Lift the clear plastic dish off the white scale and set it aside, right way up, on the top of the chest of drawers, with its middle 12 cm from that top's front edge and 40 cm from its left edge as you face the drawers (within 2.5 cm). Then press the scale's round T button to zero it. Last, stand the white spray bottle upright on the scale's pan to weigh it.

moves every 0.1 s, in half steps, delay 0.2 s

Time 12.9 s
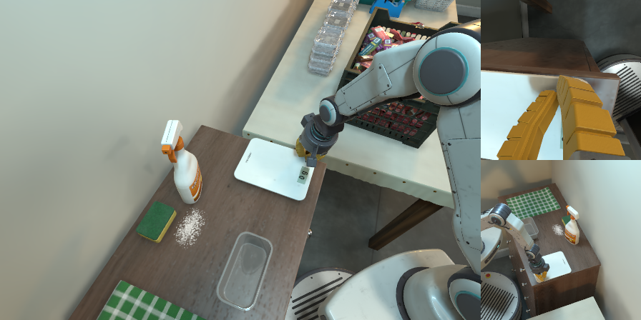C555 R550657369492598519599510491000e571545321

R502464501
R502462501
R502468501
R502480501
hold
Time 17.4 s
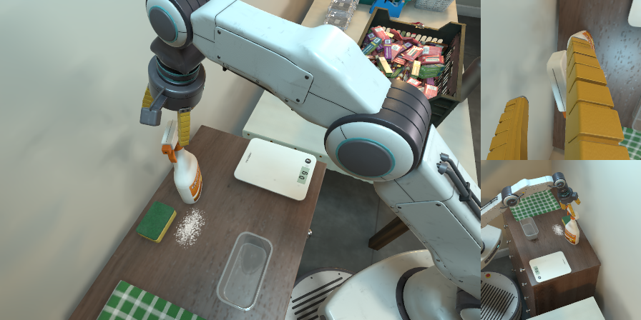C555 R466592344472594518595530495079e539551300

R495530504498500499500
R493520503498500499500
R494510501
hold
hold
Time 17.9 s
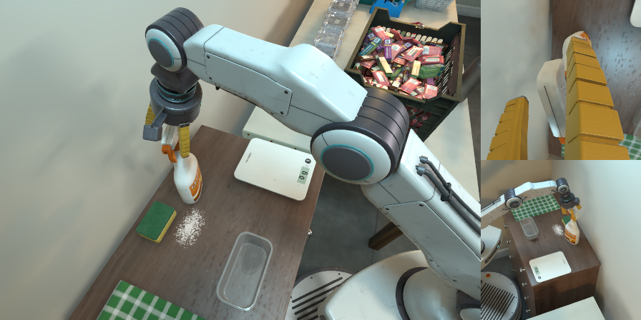C555 R464602345475596516596526495079e536555301

R503498502500500500460
R503498502500500500460
R503500502500500500460
R502498501500500500460
R502498501500500500460
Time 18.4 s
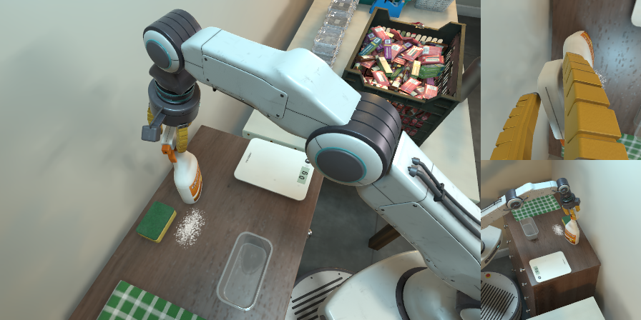C555 R464603345475596515596526495049e535557302

hold
R503496499
R504488498
R509476494
R518460488500500500500
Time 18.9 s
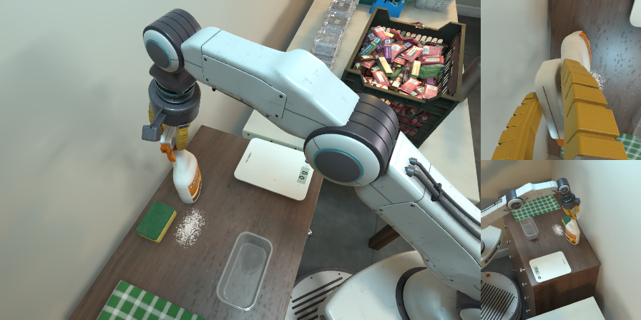C555 R464603345476596515597525495037e535557302

R528450483498500496500
R533450479496500495500
R534460482496500495500
R529472486496500495500
R523484491496500495500
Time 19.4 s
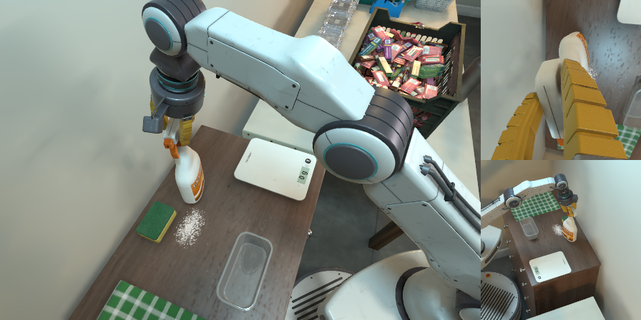C555 R469595342479597513597522494037e537553300

R513490495
hold
hold
hold
hold
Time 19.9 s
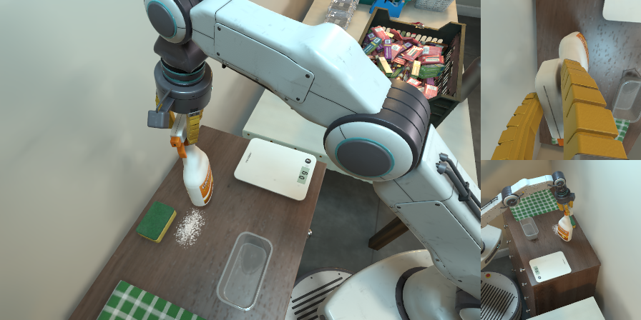C555 R473592340482598511598519494037e539550300

hold
hold
R503496495
hold
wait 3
R518494505
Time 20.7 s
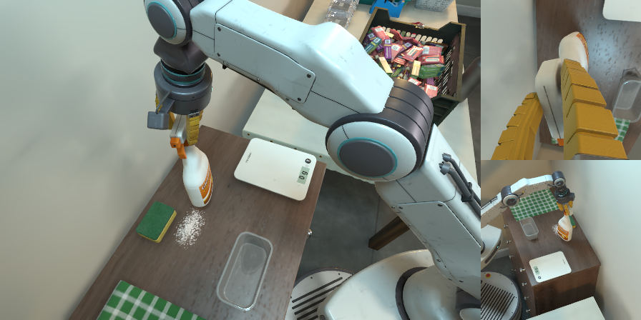C555 R473592340482598511598519494037e539550299

R535494512500504500500
R556492521500506500500
R570492528502508501500
R583492534502512501500
R591492537502514501500
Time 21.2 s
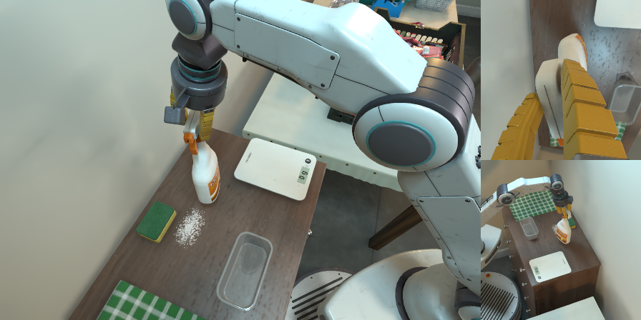C555 R481592343482598512598519491036e545544299

R594494539502514501500
R594494539502514501500
R592494538500514500500
R588494538500514500500
R579500534500514500500
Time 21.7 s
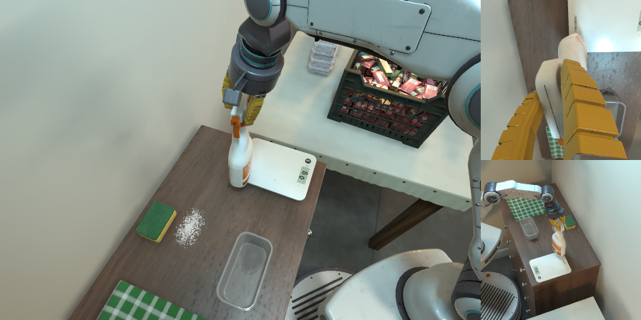C555 R505592353483597517596521479036e562532297

R566508528500512500500
R550518519500510500500
R536522515500508500500
R522520507
R511516502500502500500
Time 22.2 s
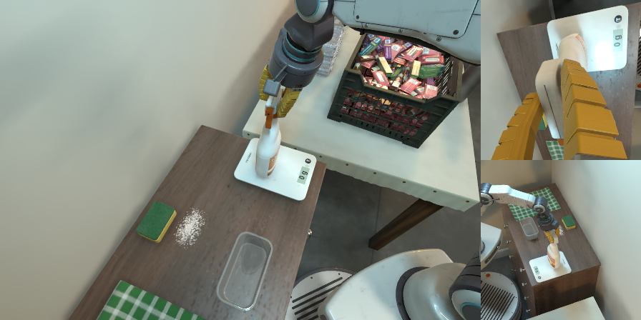C555 R522595361485597520593521469036e571528297

hold
R503502499
hold
hold
R502496501
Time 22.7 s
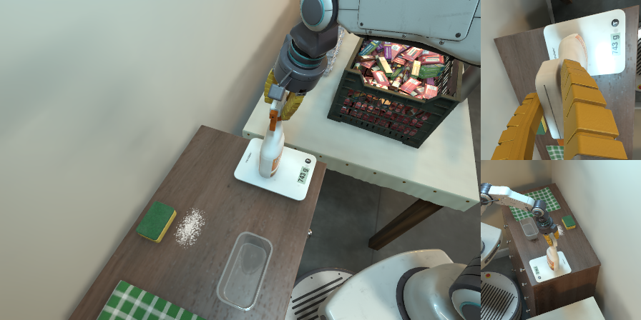C555 R524598362485597520592521468036e572528297

hold
R502496501
hold
R503494499
hold
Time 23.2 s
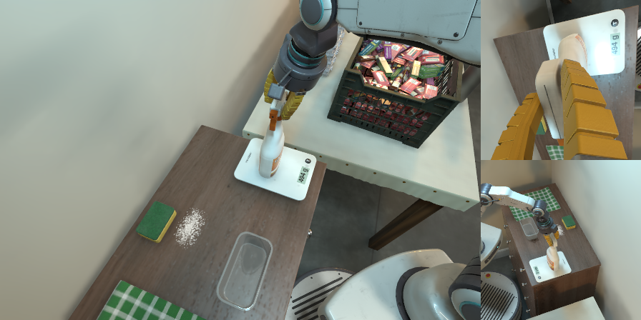C555 R524598362486597520592520468036e572528297

hold
hold
hold
R502500501500500500531
hold
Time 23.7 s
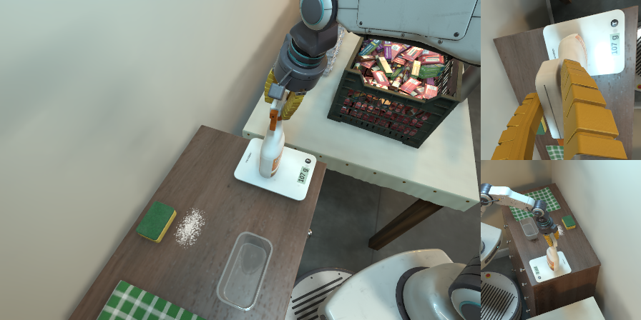C555 R524598362486597520592520468036e572528297

hold
hold
hold
R501500498
hold
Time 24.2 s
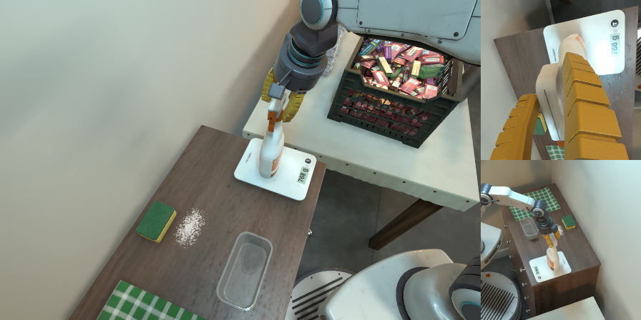C555 R524598362486597520592520468056e572528297

hold
R503492499500500500523
R504478498
R506456494
R509432490
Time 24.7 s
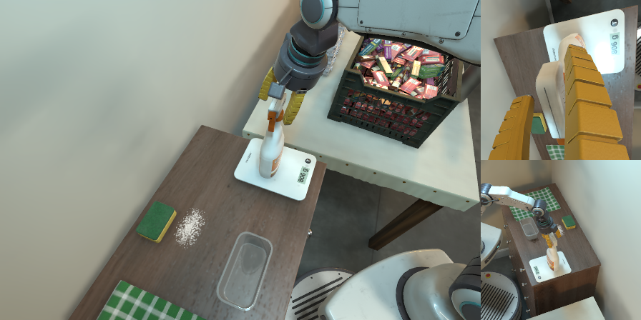C555 R524597362486597520592520468067e572528297

R518420476
R534426457
R542444449
R542460449
R535474459
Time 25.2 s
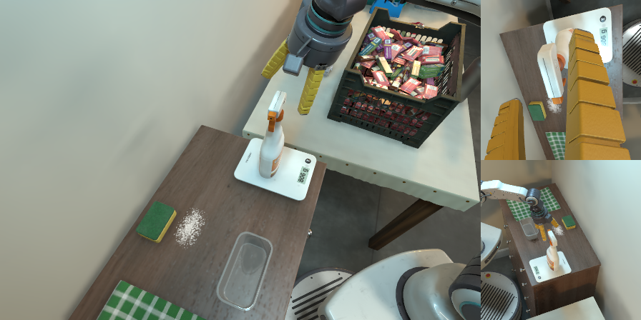C555 R529579355485597520592521468090e577524291

R525484471
R516492484
R507498493
R503500499
hold
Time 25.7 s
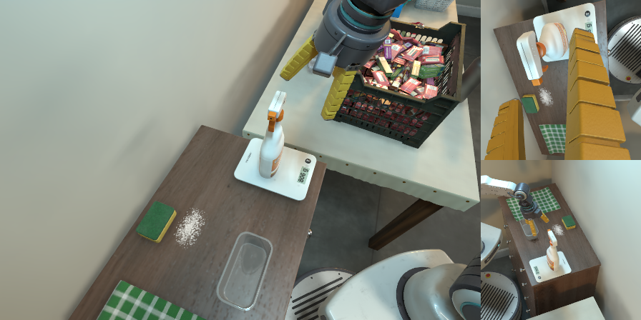C555 R536574346485597520592521468090e584520281

hold
hold
hold
R501500506
hold
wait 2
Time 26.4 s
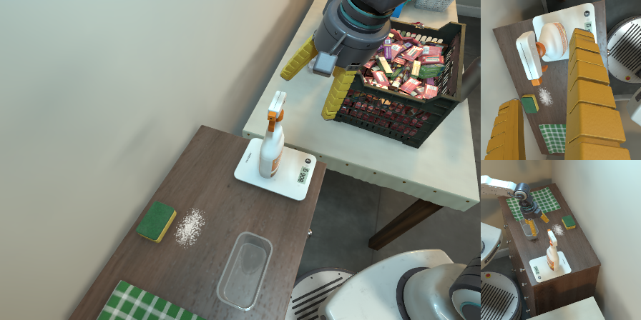C555 R536574346486597520592520468090e584520281

hold
hold
hold
hold
hold
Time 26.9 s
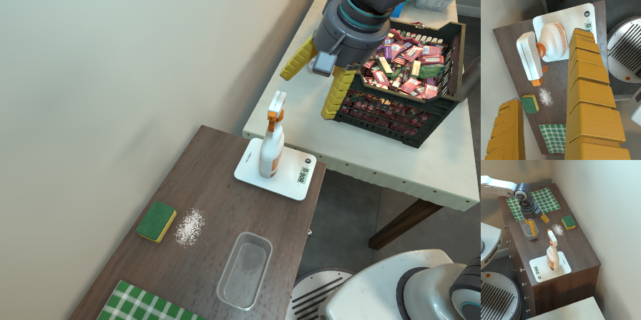C555 R536574346486597520592520468090e584520281

hold
hold
hold
hold
hold
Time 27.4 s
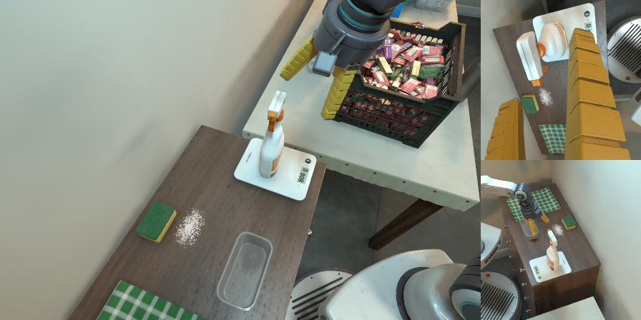C555 R536574346486597520592520468090e584520281

done
